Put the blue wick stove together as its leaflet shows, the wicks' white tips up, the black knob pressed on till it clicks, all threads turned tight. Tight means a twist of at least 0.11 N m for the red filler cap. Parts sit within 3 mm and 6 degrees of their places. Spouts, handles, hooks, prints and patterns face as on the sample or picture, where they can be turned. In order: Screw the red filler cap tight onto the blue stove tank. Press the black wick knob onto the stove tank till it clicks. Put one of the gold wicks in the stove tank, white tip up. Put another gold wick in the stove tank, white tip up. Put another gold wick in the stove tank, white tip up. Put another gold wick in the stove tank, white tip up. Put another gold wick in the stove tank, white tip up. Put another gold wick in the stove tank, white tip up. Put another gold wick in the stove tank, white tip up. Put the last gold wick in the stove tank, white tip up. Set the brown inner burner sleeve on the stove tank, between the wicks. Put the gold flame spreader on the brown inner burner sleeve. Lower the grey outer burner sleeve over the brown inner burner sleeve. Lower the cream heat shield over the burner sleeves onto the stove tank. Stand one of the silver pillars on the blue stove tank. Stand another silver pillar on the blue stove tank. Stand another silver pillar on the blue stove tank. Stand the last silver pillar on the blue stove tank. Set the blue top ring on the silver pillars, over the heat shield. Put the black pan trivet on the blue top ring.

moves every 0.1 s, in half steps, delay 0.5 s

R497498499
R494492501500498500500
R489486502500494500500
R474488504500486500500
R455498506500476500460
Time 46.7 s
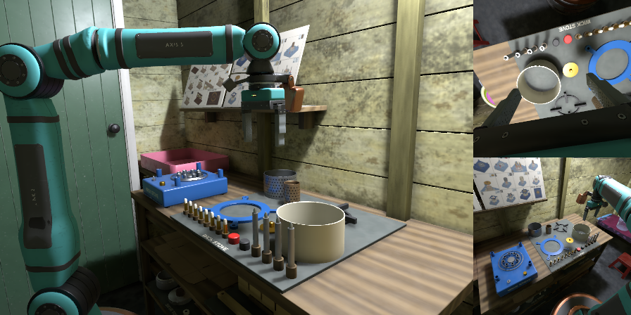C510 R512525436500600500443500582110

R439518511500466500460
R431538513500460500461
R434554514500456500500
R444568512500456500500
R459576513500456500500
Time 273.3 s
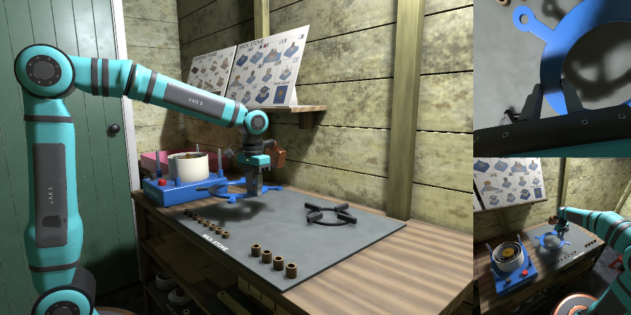C510 R509573486500600500441500581032

R455394510
R434390518
R411404530
R397420542
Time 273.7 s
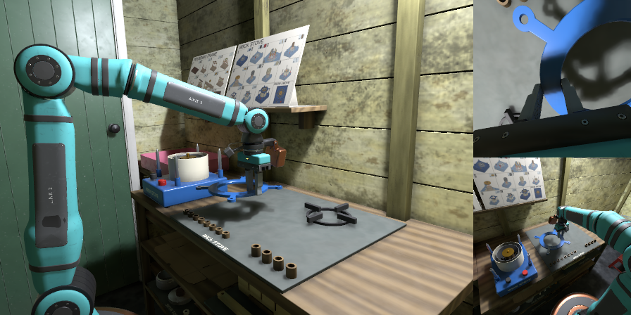C510 R509571486500600500441500581032

R393438559
R396450576
R407458595
R420462608504502502500
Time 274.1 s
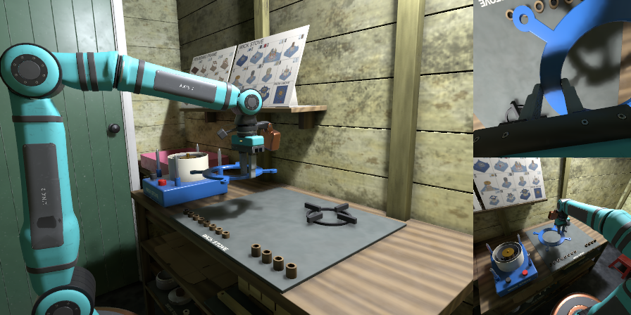C510 R503556488500600500442500581032

R433466619
R444470624
R448474628
R449478630
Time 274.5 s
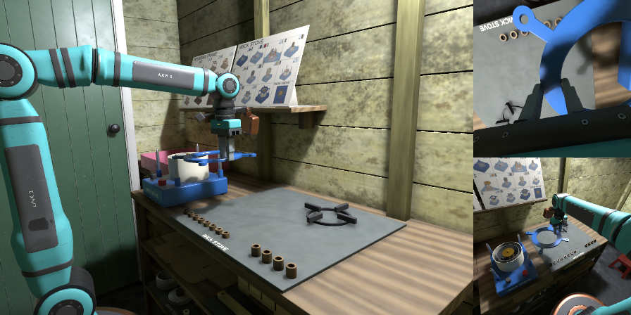C510 R483544499501600499442501582032

R444482629
R440488626
R436496615503502501500
R439508601
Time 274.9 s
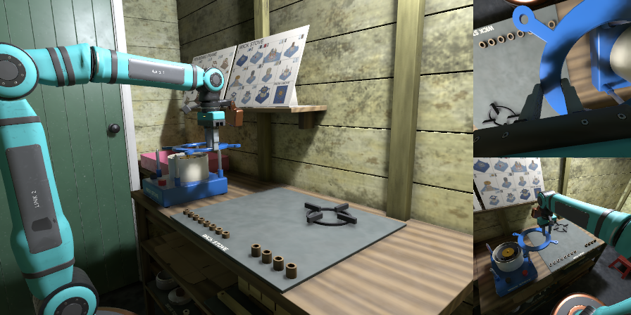C510 R474539516500600500443500582032

R454518571
R470524543
R485516518
hold
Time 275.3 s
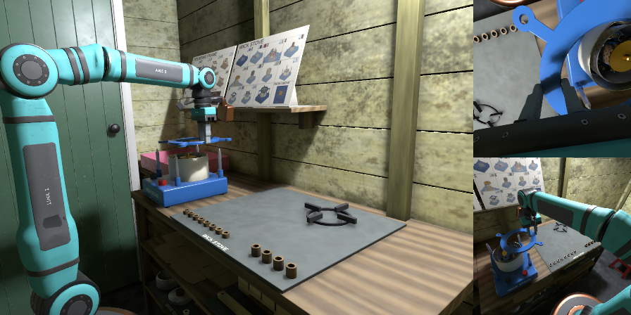C510 R463536540500600500443500582032

R498500501
hold
hold
hold
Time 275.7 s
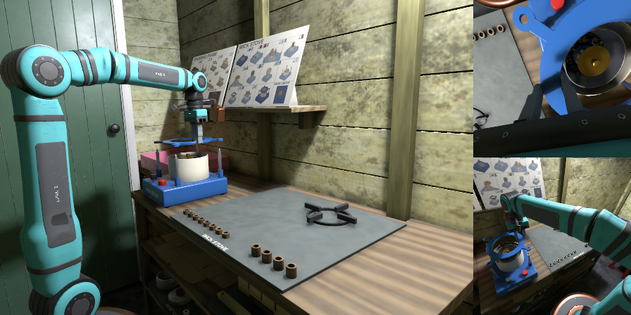C510 R456539552501600500444501583032

hold
hold
R501494497
hold
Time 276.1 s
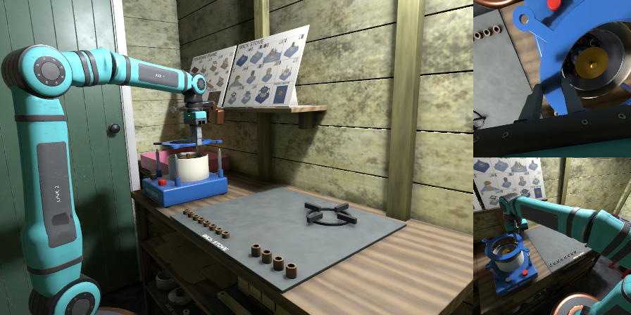C510 R456540552501600500444500583032

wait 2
R498500497504500502500
R499506498505500504500
R499518498
R501526497
R500532496
R498532497
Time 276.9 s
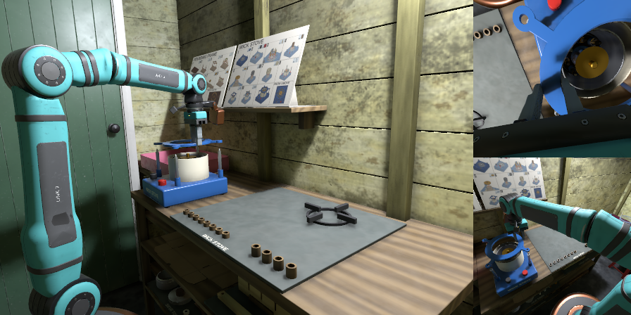C510 R456540552500600500444500583032

R499526498
R499518498
hold
hold
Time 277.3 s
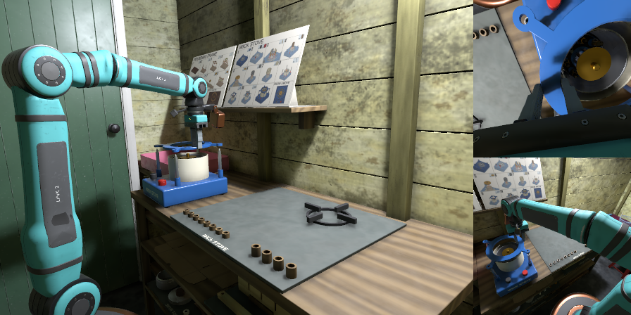C510 R456545552499600501444499583032

hold
hold
R499496498
hold
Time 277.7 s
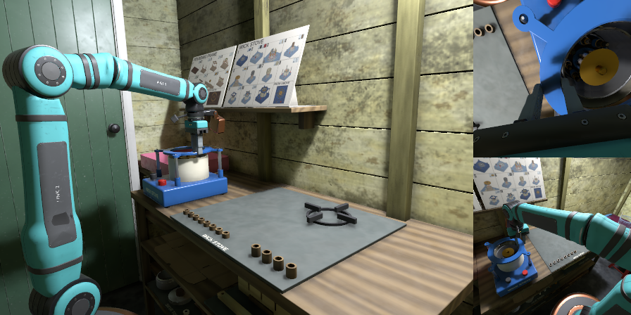C510 R456549552499600502444498583032

hold
R499496498503500501500
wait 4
R499498498500500500512
hold
hold
hold
R499494498
R501484497
